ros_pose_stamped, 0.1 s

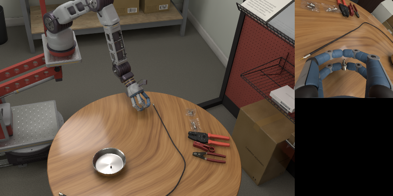R 659 -585 41, 34 -73 -60, -62 -65 44, 0, tips 18 -8 130, 18 5 130, -18 13 130, -18 -13 130. Camera 230 -1805 1256, 25 71 -66, 95 -30 5
pose: {position: {x: 0.6591, y: -0.5848, z: 0.0410}, orientation: {x: 0.860, y: -0.242, z: 0.294, w: 0.340}}
gripper: {position: 0.0000}
thumb: {thumb_x: 0.0184, thumb_y: -0.0085, thumb_z: 0.1301}
index: {index_x: 0.0184, index_y: 0.0046, index_z: 0.1302}
middle: {middle_x: -0.0184, middle_y: 0.0129, middle_z: 0.1301}
ring: {ring_x: -0.0184, ring_y: -0.0132, ring_z: 0.1300}

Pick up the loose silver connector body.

pose: {position: {x: 0.6540, y: -0.5951, z: 0.0409}, orientation: {x: 0.818, y: -0.304, z: 0.339, w: 0.352}}
thumb: {thumb_x: 0.0184, thumb_y: -0.0065, thumb_z: 0.1292}
index: {index_x: 0.0184, index_y: 0.0026, index_z: 0.1292}
middle: {middle_x: -0.0184, middle_y: 0.0097, middle_z: 0.1294}
ring: {ring_x: -0.0184, ring_y: -0.0099, ring_z: 0.1293}
